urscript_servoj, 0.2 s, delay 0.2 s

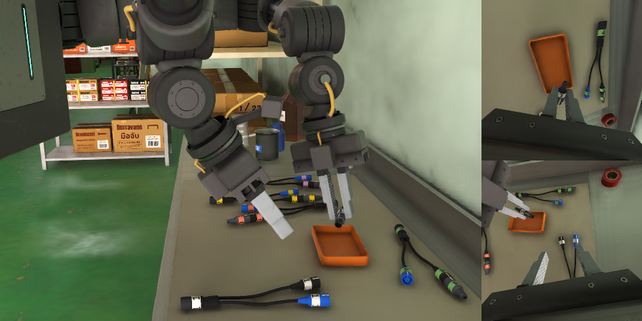R joints 104 -6 -111 115 -67 -32 5, 480 58 117, 52 25 -82, 42 -91 0, 55. L joints 96 31 -106 102 -66 -8 54, 571 198 81, 22 -11 -97, 94 -25 24, 15. Torso joints 723. Camera 549 -571 367, -17 95 -26, 98 18 -1
servoj([1.8089, -0.1024, -1.9358, 2.0075, -1.1676, -0.5574, 0.0863]) # right
rq_move(128) # right
servoj([1.6704, 0.5498, -1.8434, 1.7725, -1.1593, -0.1333, 0.9447]) # left
rq_move(221) # left
set_torso([0.723])

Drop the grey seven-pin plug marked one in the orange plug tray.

servoj([1.8175, -0.1012, -1.9313, 2.0213, -1.1765, -0.5519, 0.1020]) # right
servoj([1.6143, 0.6252, -1.8475, 1.8806, -1.1272, -0.3477, 1.1544]) # left
rq_move(254) # left
